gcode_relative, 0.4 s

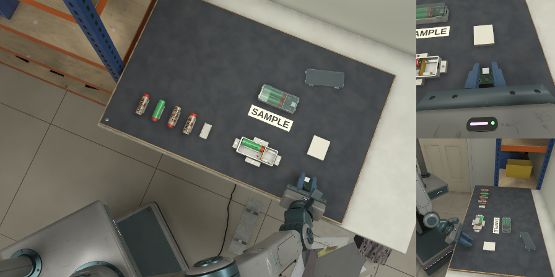R 704 3 40, 59 48 -65, 64 -77 1, 23. Camera 397 20 1347, 9 16 -98, 89 -46 0

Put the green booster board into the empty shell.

G91 G1 X0.3 Y0.2 Z5.1 A0.0 B0.0 C0.0 S7.7
